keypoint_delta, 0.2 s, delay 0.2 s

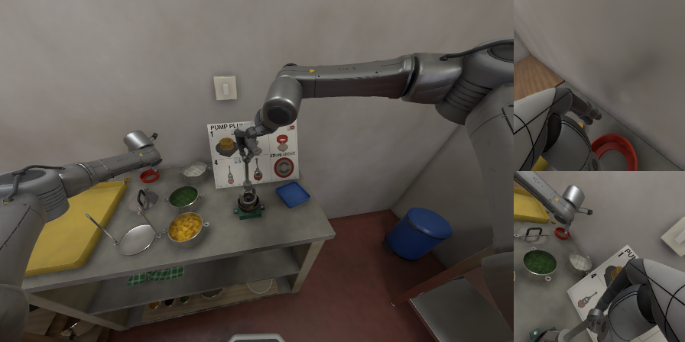R -32 329 454, -2 100 2, -66 -3 75, 0, tips 18 44 132, 18 59 133, 7 49 67, -11 46 60. L -550 538 657, 4 97 23, 98 0 -18, 101, tips 9 8 134, 26 -109 136, 6 -111 135, -11 -43 72. Base. Camera 604, 0 65 76, 100 0 0

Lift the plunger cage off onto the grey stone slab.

R500486500500499499500499499t503527487i505477489m500500500r500500500 L500500500504500499495500501t500500500i500498500m500500500r500500501 B500500500
